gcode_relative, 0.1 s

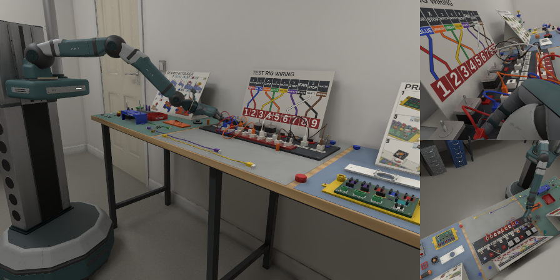R 798 368 48, 35 76 -55, 92 -39 4, 2, tips 16 35 124, 16 60 126, 7 45 63. Base. Camera 1220 -843 297, -35 90 -27, 93 37 3

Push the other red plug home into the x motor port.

G91 G1 X-0.7 Y-0.6 Z-1.7 A0.0 B0.0 C0.0 S0.0
